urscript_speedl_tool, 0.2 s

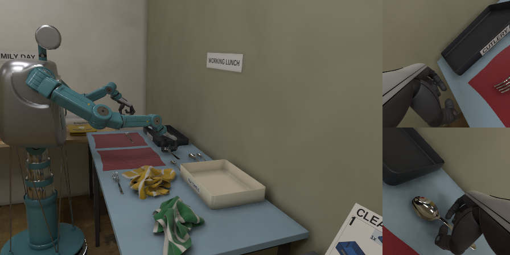R -93 544 1575, 0 100 0, 88 0 48, 8, tips 18 31 106, 18 64 108, 6 44 74. L -421 447 2004, 0 100 0, -92 0 -38, 11, tips 17 -28 106, 18 -66 108, 7 -44 74. Base. Camera 551, 1 24 97, 100 -5 0

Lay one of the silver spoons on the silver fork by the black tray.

speedl(in_tool([-0.006, 0.003, -0.002, 0.00, 0.00, 0.00]), a=5) # right
rq_move(233) # right
set_thumb([0.000, 0.000, 0.000]) # right
set_index([0.000, 0.000, 0.000]) # right
set_middle([0.000, 0.000, 0.000]) # right
speedl(in_tool([0.000, 0.000, 0.000, 0.00, 0.00, 0.00]), a=5) # left
rq_move(224) # left
set_thumb([0.000, 0.000, 0.000]) # left
set_index([0.000, 0.000, 0.000]) # left
set_middle([0.000, 0.000, 0.000]) # left
set_base([0.000, 0.000, 0.00])
